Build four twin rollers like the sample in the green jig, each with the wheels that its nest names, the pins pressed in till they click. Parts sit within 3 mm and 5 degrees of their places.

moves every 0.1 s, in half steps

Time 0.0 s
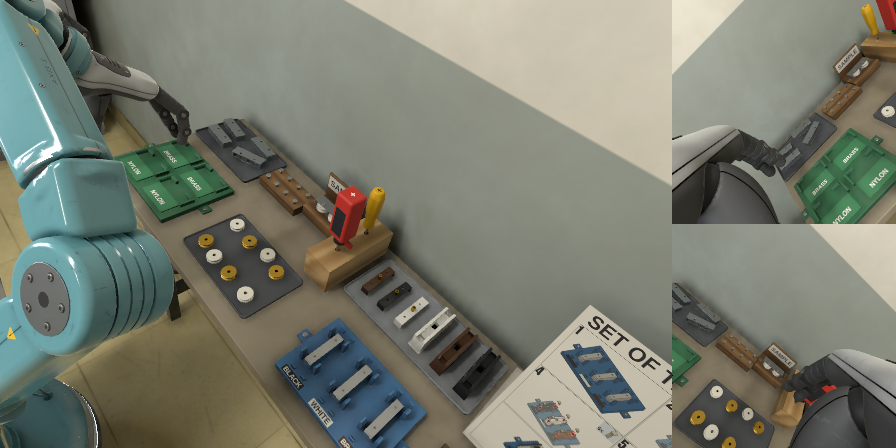C545 R446591370500600500579500561096t515488623i521606624m504606625e463577301 L392597425500600500421500439096t515512623i523394624m506394625e332591454

hold
hold
Li501500500
Li502500500m501500500
Li502500500m502500500
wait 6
R500502500 L500502500
Re501496499 Le496498501
hold
R500500500e500492494 L500500500e493492501
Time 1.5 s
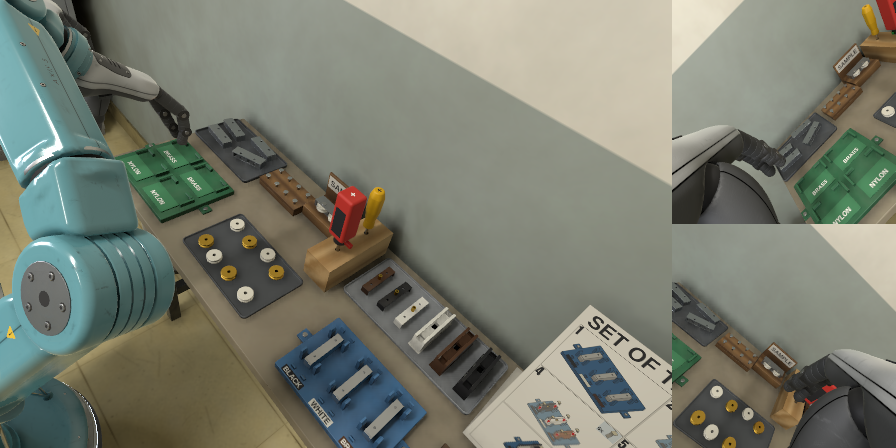C545 R446591370500600500579500561096t515488623i521606624m504606625e463576301 L392597425500600500421500439096t515512623i523394624m506394625e332591454

Re502490493 Le490492501
Re502486493 Le489490499
Re502488493 Le487490501
Re500486492 L501502501e487488501
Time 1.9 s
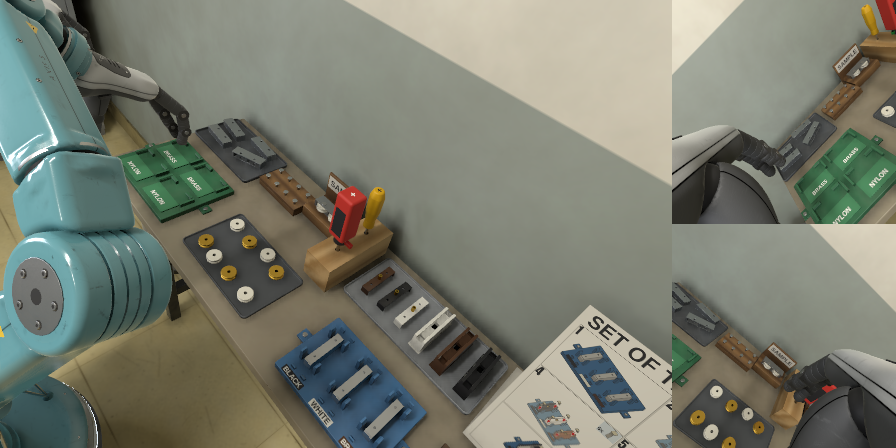C545 R446591370500600500579500561096t515488623i521606624m504606625e463574300 L392597425500600500421500439096t515512623i523394624m506394625e329589454

R501502501e502484490 Le487486501
Re502482490 Le484484501
Re501480489 Le483484499
Re501478489 Le483482499
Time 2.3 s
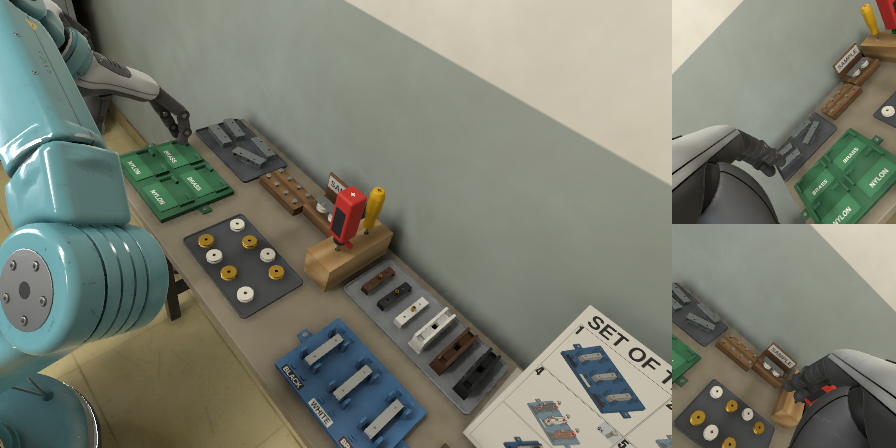C545 R446592370500600500579500561096t515488623i521606624m504606625e463570298 L392597425500600500421500439096t515512623i523394624m506394625e326585454

Re501478489 Le482480498
Re501476489 Le480478499
R500502500e501476489 L500502500e480478499
Re499474487 Le479476497
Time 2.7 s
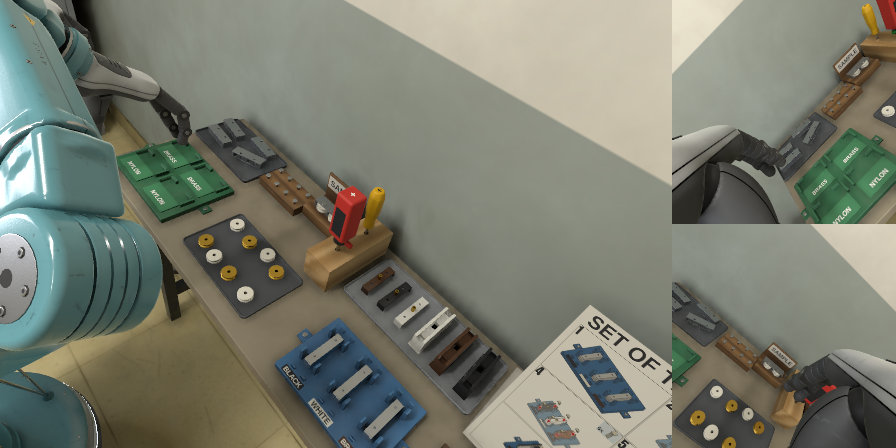C545 R446592370500600500579500561096t515488623i521606624m504606625e463565295 L392597425500600500421500439096t515512623i523394624m506394625e322581454

Re498474489 L500502500e480476496
Re499474490 Le482478498
Re499474490 Le483476496
Re498474491 Le483474496
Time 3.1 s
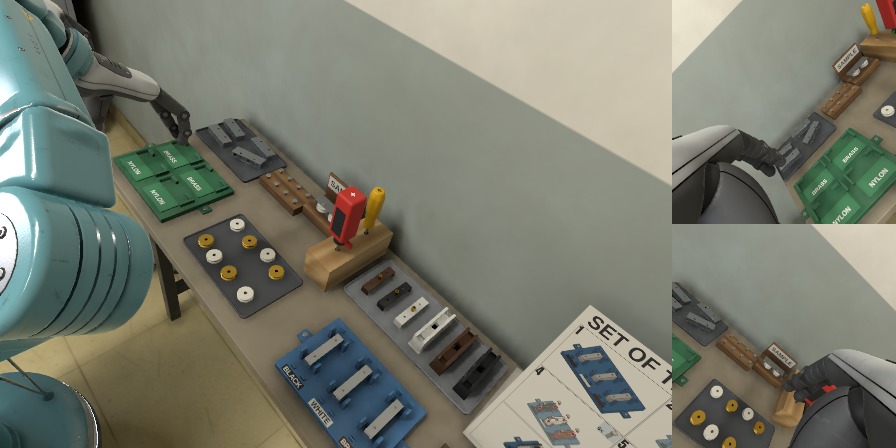C545 R446592370500600500579500561096t515488623i521606624m504606625e463559293 L392598425500600500421500439096t515512623i523394624m506394625e319576453

Re498474491 Le483474496
Re498472491 Le483474496
Re498472491 Le485472495
Re496472493 Le485472495
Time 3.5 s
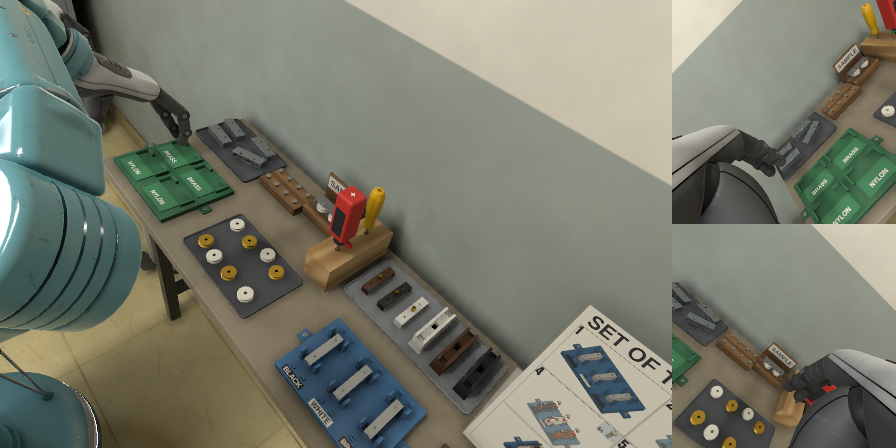C545 R446592370500600500579500561096t515488623i521606624m504606625e462553291 L392598425500600500421500439096t515512623i523394624m506394625e315570452

Re497474494 Le485474495
Re497474494 Le488474495
Re496472496 Le488472495
Re496472496 L499500499e488472495
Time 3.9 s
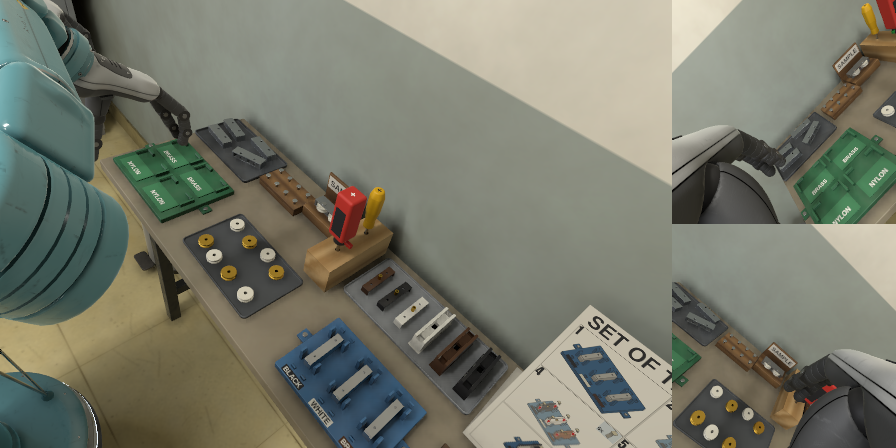C545 R446592370500600500579500561096t515488623i521606624m504606625e461548290 L392598425500600500421500439096t515512623i523394624m506394625e313564451

Re496474496 Le490474495
Re497478497 Le490476495
R500498500e499480499 Le492478497
Re497476497 Le492474497
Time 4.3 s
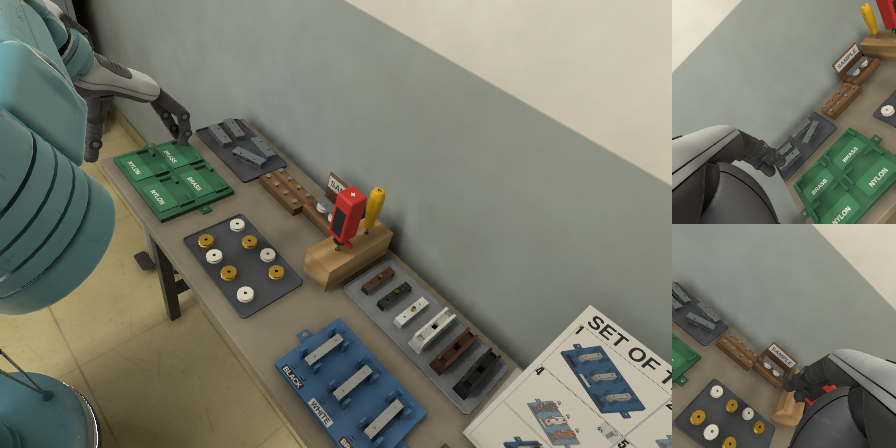C545 R446592370500600500579500561096t515488623i521606624m504606625e461543290 L392598425500600500421500439096t515512623i523394624m506394625e311559450

Re496474498 Le493474495
Re497478500 Le493476495
Re497478500 L500498500e495476497
Re497476500 Le495474497
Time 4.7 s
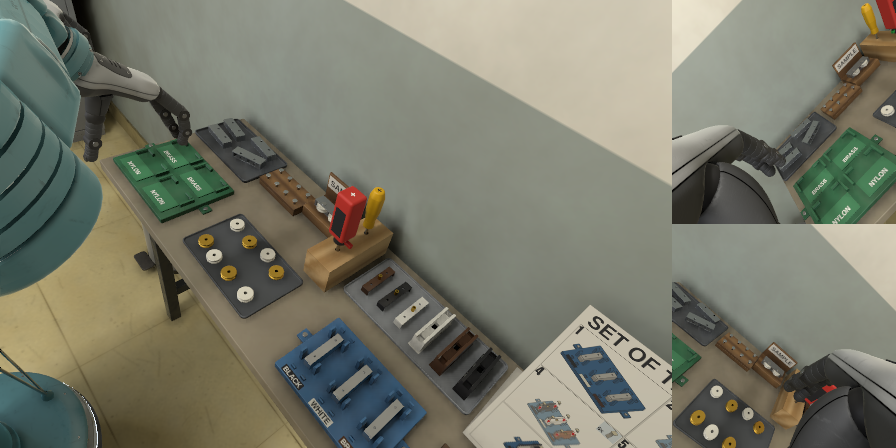C545 R446592370500600500579500561096t515488623i521606624m504606625e460538290 L392597425500600500421500439096t515512623i523394624m506394625e310553449

Re497476500 Le496474496
R499500499e497482500 Le496476498
Re499486499 Le496482498
R500498500e499488501 Le497486497
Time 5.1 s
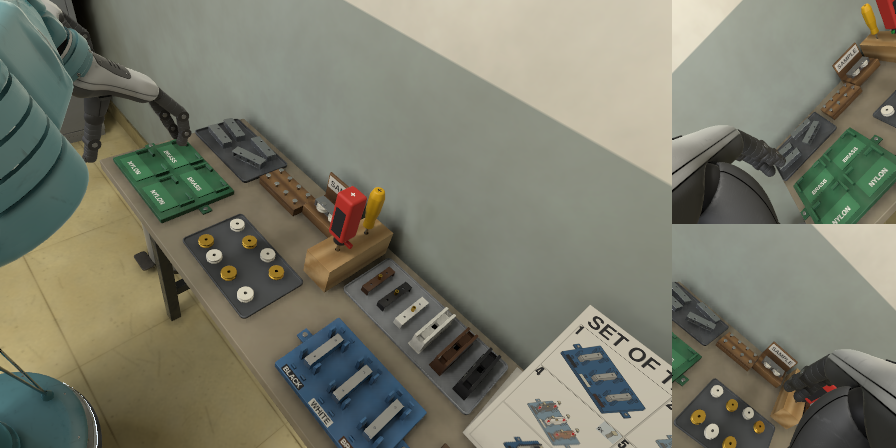C545 R446592370500600500579500561096t515488623i521606624m504606625e460534290 L392598425500600500421500439096t515512623i523394624m506394625e309548448

Re497486503
L499498499
Re500494500 Le499490499
hold
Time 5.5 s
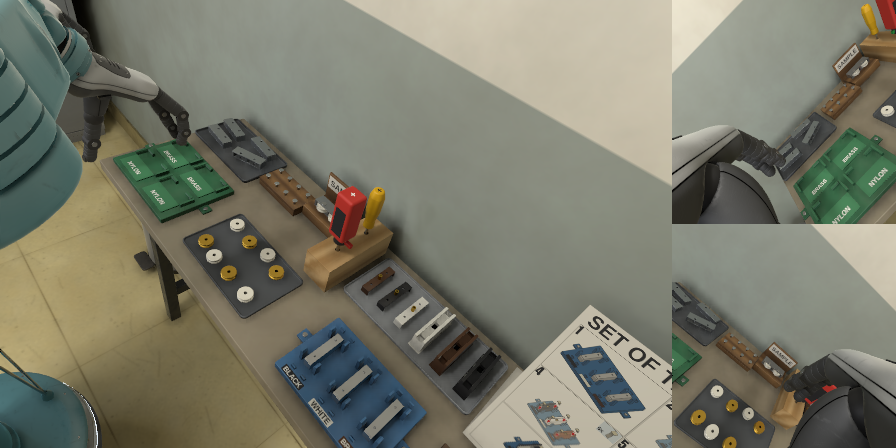C545 R446592370500600500579500561096t515488623i521606624m504606625e459532290 L392597425500600500421500439096t515512623i523394624m506394625e309546448

R500496500
hold
hold
hold
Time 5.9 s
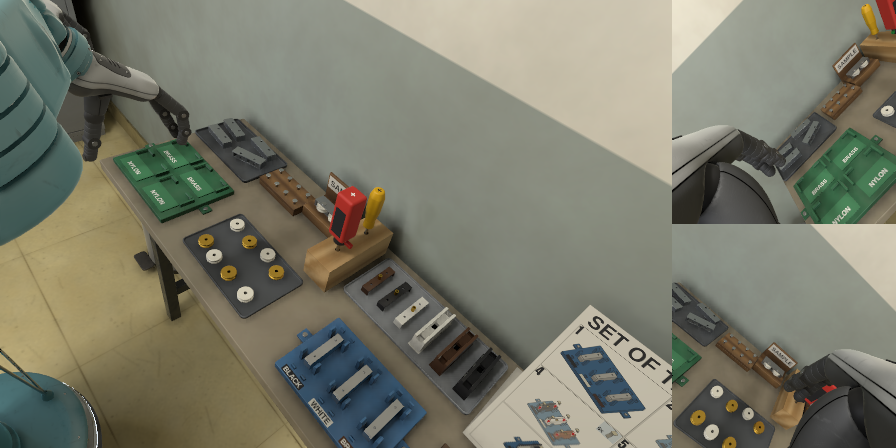C545 R446591370500600500579500561096t515488623i521606624m504606625e459531290 L392597425500600500421500439096t515512623i523394624m506394625e309546448

hold
R506502486 L499500501t500498501i500505501m500502500
R517506468 Lt500493501i500511501m500508500
R532512442e509508433 L500504500t500488501i501514501m500512500
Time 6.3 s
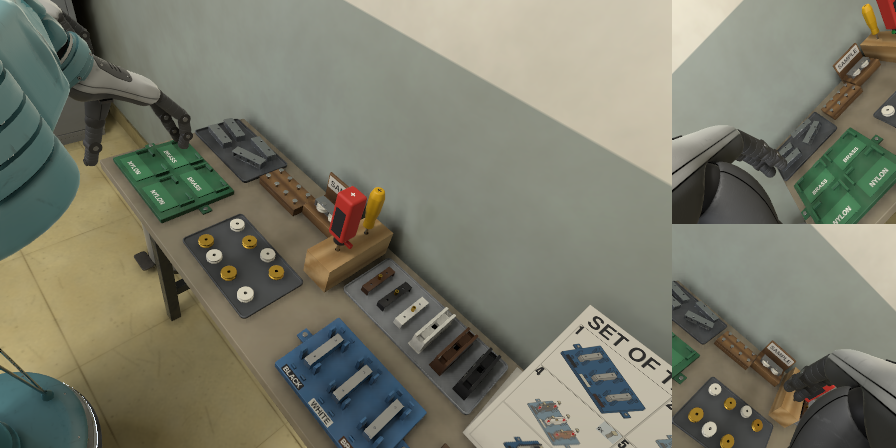C545 R447592367500600500579500561096t515488623i521606624m504606625e460532286 L392597426500600500421500439096t515510624i523401625m506397625e309546448

R543518422e508512407 L501506499t500487501i501512500m500512500
R549520408 L501510501i500511500m500512500
R551522401 L501514501i500511500m500512500
R552522400 L503516503t500497498i500511500m500512500
